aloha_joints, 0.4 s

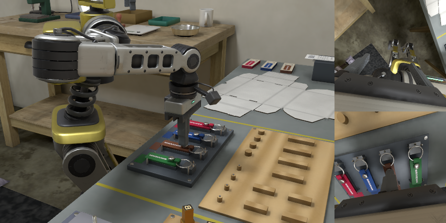R joints 71 120 -76 142 -87 81 -115, 197 -399 42, 1 -1 -100, -68 -74 0, 0. L joints 14 130 43 127 -22 100 -124, 179 215 303, 0 0 -100, 0 -100 0, 110. Torso joints 423. Base. Camera -52 -1162 457, 24 89 -39, 96 -26 0
[0.244, 2.267, 0.755, 2.222, -0.392, 1.740, -2.169, 1.00, 1.245, 2.101, -1.329, 2.476, -1.510, 1.411, -2.009, 0.00, 0.423, 0.000, 0.000, 0.000]

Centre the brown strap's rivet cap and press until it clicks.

[0.235, 2.282, 0.760, 2.213, -0.388, 1.736, -2.172, 1.00, 1.220, 2.087, -1.385, 2.466, -1.558, 1.360, -2.006, 0.00, 0.422, 0.000, 0.000, 0.000]
